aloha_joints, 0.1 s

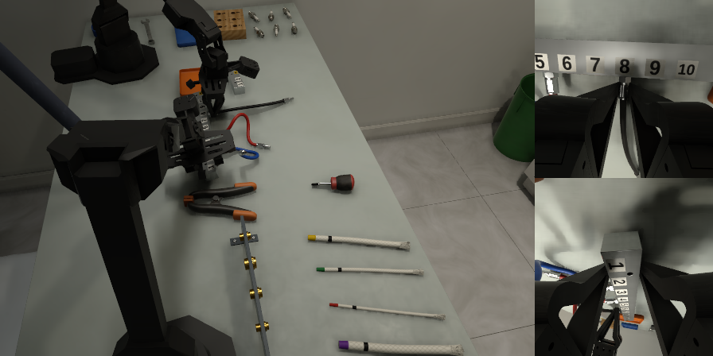R joints 73 16 115 -13 24 -1, 212 -41 22, 22 38 -90, -98 13 -18, 30. L joints 57 17 107 6 55 45, 265 126 28, -6 -7 -100, 14 99 -8, 10. Camera 151 -651 672, 20 62 -76, 95 -32 0
[0.989, 0.298, 1.861, 0.108, 0.957, 0.785, 0.15, 1.273, 0.279, 2.000, -0.230, 0.427, -0.020, 0.45]

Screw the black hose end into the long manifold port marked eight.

[0.948, 0.259, 1.937, 0.223, 0.851, 0.636, 0.10, 1.273, 0.279, 2.000, -0.230, 0.427, -0.020, 0.39]
